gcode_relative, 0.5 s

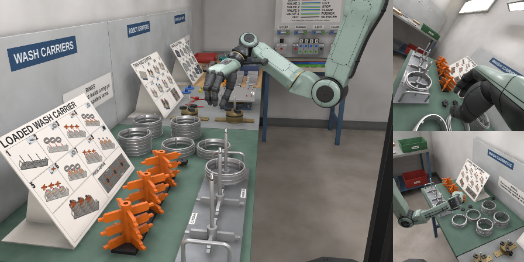R 534 -15 204, 19 28 -94, 54 77 34, 33, tips 20 30 148, 31 82 150, 8 82 149, -13 48 80. Base. Camera 409 1183 543, 16 -92 -35, -99 -16 -2

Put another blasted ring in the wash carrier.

G91 G1 X4.0 Y-60.0 Z-75.0 A0.5 B-0.4 C17.8 S32.7
